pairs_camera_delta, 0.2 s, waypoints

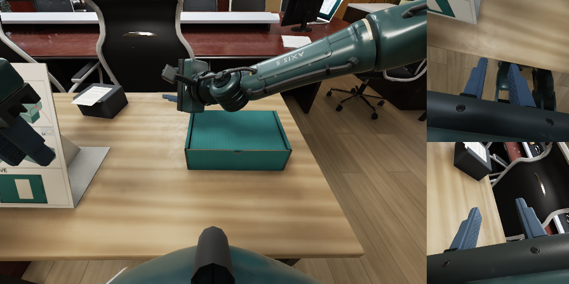R -117 -149 478, -72 -26 65, 9 -95 -28, 50. L -246 17 244, 0 66 75, 100 1 0, 30. Base. Head 0 44. Camera 395, 0 -72 -69

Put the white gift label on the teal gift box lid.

R: position x=+0 y=+0 z=+0 | L: position x=+0 y=+0 z=+0 | base forward=+4 left=+27 turn_left=+0.0 | head pan=+0.1 tilt=+0.0
